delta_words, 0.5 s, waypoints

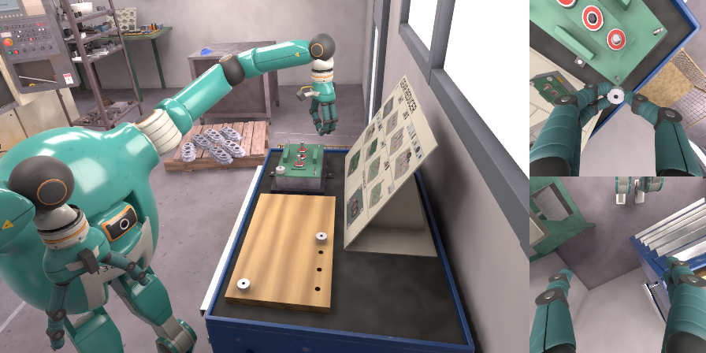R -303 461 388, 0 100 0, 60 0 80, 126, tips 0 -75 146, 12 74 147, -12 74 147. L 134 460 1000, 0 100 -1, -42 1 91, 15, tips 0 16 145, 12 -16 146, -12 -17 146. Base. Camera 1534, -4 52 85, 100 8 0

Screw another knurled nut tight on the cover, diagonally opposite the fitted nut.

R right 0i500500500 L left 8 down 10 near 3 tipaway 0 close 15t500487495i500510496m500509497 B500500500
